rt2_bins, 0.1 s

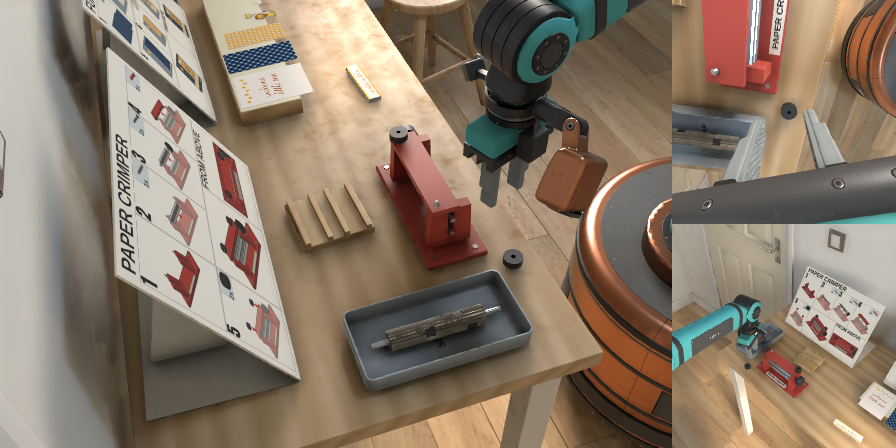R 635 40 124, 0 0 -100, -97 -24 0, 40. Camera 1067 576 765, -24 -65 -72, -91 42 -7

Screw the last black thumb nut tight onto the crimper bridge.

0 127 132 125 127 128 171 163
